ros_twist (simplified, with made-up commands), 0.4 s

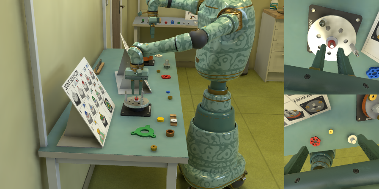R 398 -241 1079, 0 -1 -100, -9 -100 1, 110. L 562 373 918, 0 -1 -100, 98 -20 0, 25. Base. Camera 727 1929 1538, -11 -92 -37, -99 12 2

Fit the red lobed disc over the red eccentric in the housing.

right_twist: {linear: {x: 0.000, y: 0.000, z: 0.000}, angular: {x: 0.00, y: 0.00, z: 0.00}}
right_gripper: {position: 0.110}
left_twist: {linear: {x: 0.001, y: 0.000, z: 0.039}, angular: {x: 0.00, y: 0.00, z: 0.00}}
left_gripper: {position: 0.025}
cmd_vel: {linear: {x: 0.000, y: 0.000}, angular: {z: 0.000}}
